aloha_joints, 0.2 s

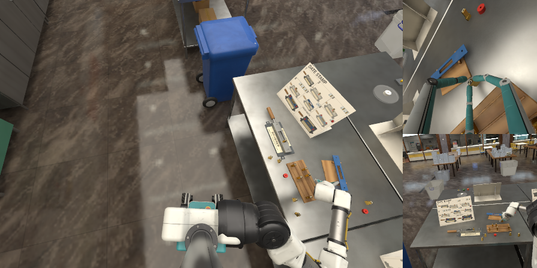R joints -48 39 48 105 -155 59 52, 239 -756 890, 28 -60 -75, -31 68 -66, 17, tips 0 -14 199, 13 7 199, -14 7 199. Torso joints 493. Base. Camera 32 -9 1996, 42 2 -91, 4 -100 -1
[-0.836, 0.681, 0.845, 1.834, -2.700, 1.024, 0.900, 0.10, 0.000, -0.014, 0.199, 0.013, 0.007, 0.199, -0.014, 0.007, 0.199, 0.493, 0.000, 0.000, 0.000]

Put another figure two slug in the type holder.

[-0.836, 0.682, 0.845, 1.833, -2.699, 1.025, 0.899, 0.17, 0.000, -0.022, 0.200, 0.018, 0.011, 0.200, -0.019, 0.011, 0.200, 0.493, 0.000, 0.000, 0.000]
